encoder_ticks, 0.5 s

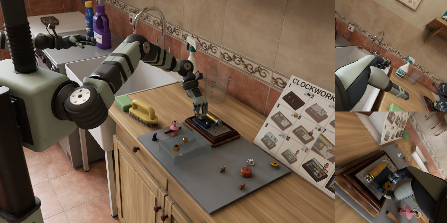R joints 115 -5 -9 64 47 -59 76, 552 -359 71, 0 0 -100, -43 -90 0, 17, tips 12 23 104, 21 53 105, 5 54 105, -8 36 47. L joints 142 74 28 116 -9 -7 1, 534 202 271, 19 -97 -15, -98 -19 0, 81, tips 13 10 103, 18 -89 104, 3 -89 105, -11 -90 102. Torso joints 738. Base. Camera -514 -808 761, 75 42 -51, 50 -86 3
3351,1989,1941,2779,2579,1382,2908,17,12,23,104,21,53,105,5,54,105,-8,36,47,3664,2888,2369,3368,1943,1973,2058,81,13,10,103,18,-89,104,3,-89,105,-11,-90,102,738,0,0,2048

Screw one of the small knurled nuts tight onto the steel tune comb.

3255,1978,1851,2609,2615,1176,2961,3,14,35,101,19,44,102,5,48,103,-8,36,47,3662,2887,2369,3366,1942,1972,2058,81,13,10,103,18,-89,104,3,-89,105,-11,-90,102,738,0,0,2048
